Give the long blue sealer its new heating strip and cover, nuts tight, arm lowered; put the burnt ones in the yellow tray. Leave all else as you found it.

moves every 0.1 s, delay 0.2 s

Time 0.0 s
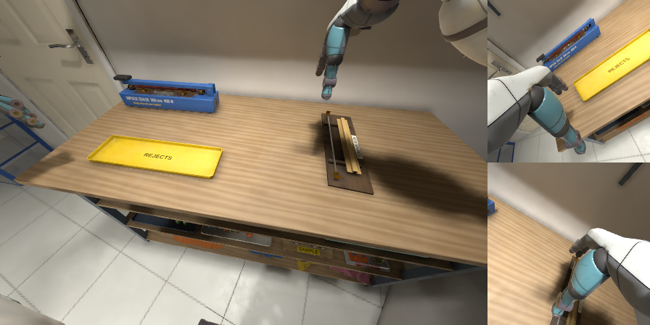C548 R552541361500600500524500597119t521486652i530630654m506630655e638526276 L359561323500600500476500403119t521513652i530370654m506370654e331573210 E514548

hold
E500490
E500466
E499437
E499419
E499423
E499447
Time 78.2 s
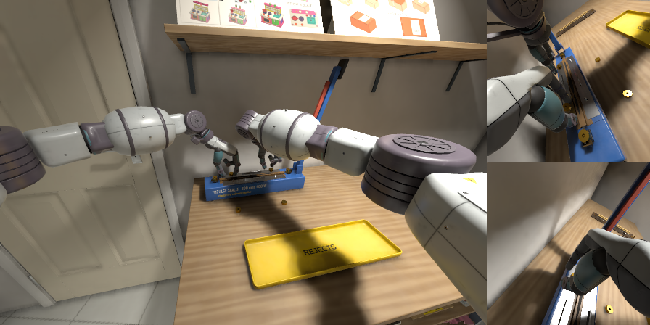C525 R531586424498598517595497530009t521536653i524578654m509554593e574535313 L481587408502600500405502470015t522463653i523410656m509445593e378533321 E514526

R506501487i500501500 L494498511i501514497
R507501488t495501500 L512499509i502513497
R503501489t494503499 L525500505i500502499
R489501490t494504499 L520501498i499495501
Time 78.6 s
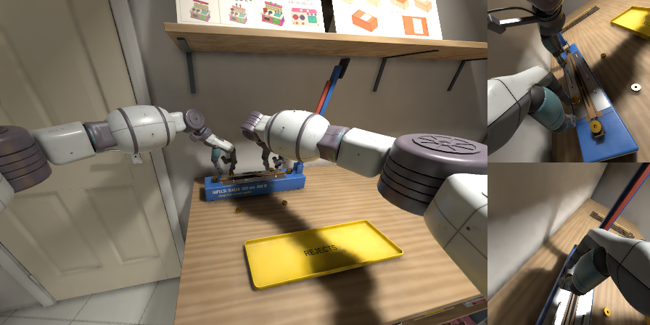C525 R534587420498598518595497530014t525533654i523580655m509554593e581534311 L479587413502600500405502470009t522464653i524424654m509445593e383533323 E514526

R479501493t496506499 L509502492i499494502e498503499
R480500501t500503499 L504502489
R489499508t502500500 L505502488
R493499511i501492499 L508500489t504498500
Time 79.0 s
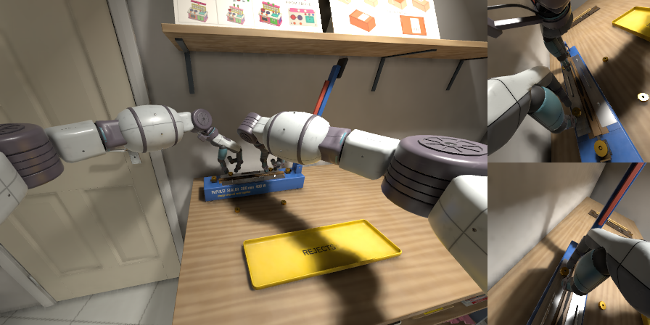C525 R529587417498598518595497530013t519537653i522585655m509554593e578534311 L485587412501600500405501470012t519465653i523421655m509445593e383533324 E514526

R492499512i502489499 L504501491t505496500
R491498512i502488498 L494500497t505493500
R495498509i501489498 L487500502t504491499
R509500503i500496499 L490500502
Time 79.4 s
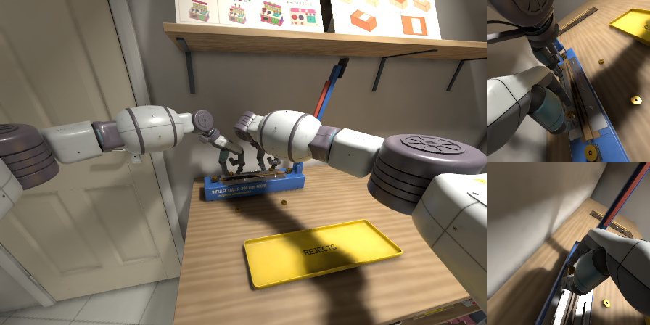C525 R526586421498598517595497530012t521536653i523583656m509554593e571535313 L487587408501600500405501470015t521469654i523420655m509445593e381532323 E514526

R518501497i499502500e517497496 L497500501t499500500
R516502490i499504501 Lt498502500
R508501488
L499500500
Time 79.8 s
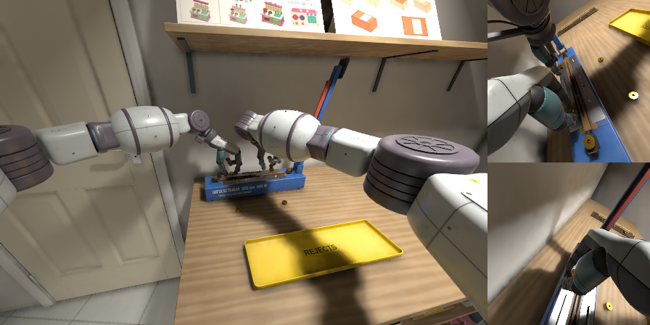C525 R530586422498598518595497530009t521536653i524578654m509554593e576534312 L484587409501600500405501470010t523462653i523419655m509445593e381532322 E514526

R499500498i500501500
hold
hold
R498499507 L495500494
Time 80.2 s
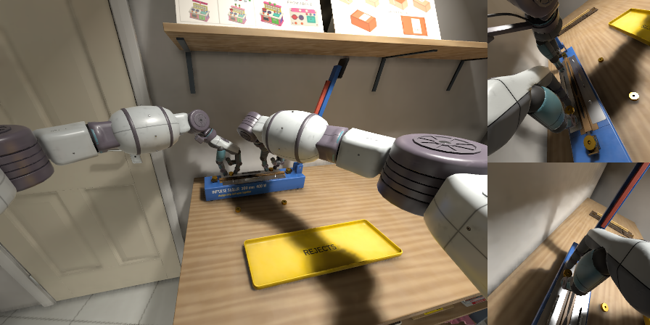C525 R531586419498598518595497530011t521536653i523580655m509554593e579534311 L484587409501600500405501470011t522464653i523419655m509445593e381532322 E514526

R496498513 L490500491i500501499
R498498514 L490500497i500502499
R503498511 L493501506i501506499
R506500503500500500500 L494500511500500500500i501511498
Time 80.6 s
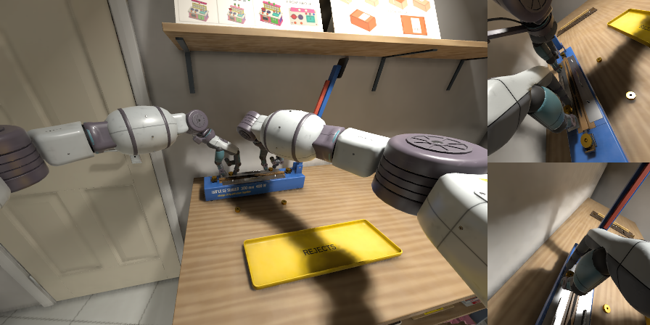C525 R530586422497598517595497530011t521536653i523580655m509554593e574534312 L482587407501600500405501470014t522464653i522413656m509445593e378532321 E514526

R506502494 L492500513i501513498
R505502489 L490499513i501514497
R505501488 L492499511i502515497
R507501488t497500500e515498496 L507499509i502512497
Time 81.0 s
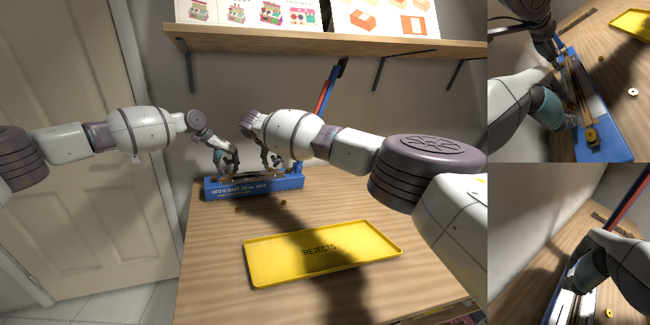C526 R532586422497598517595497530011t523536653i523580655m509554593e576534312 L480587411502600500405502470014t522464653i522414656m509445593e379533322 E514526

R505501488t496501500e511495497 L523499506i500503500
R493500489t495503499 L523500500i499495501
R480500492t496504499 L513501493i499493502
R479500499 L505502489
